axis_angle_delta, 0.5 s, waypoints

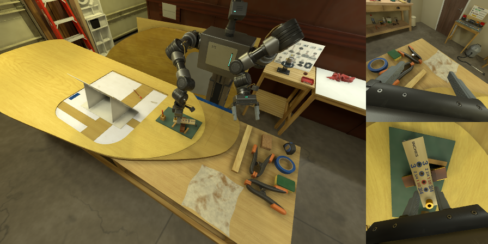R 625 -45 98, 0 0 -100, 92 39 0, 37. L 576 333 303, 71 49 -50, 57 -82 0, 110. Base. Camera 1210 290 892, -56 -29 -77, -51 86 4

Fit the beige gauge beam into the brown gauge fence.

right position: 0.0 0.0 -1.3; rotation: 0.65 0.10 -0.75 0.1; gripper: 2.5
left position: 0.0 0.0 0.0; rotation: 0.38 0.91 0.16 0.1
base: 0.0 0.0 0.0
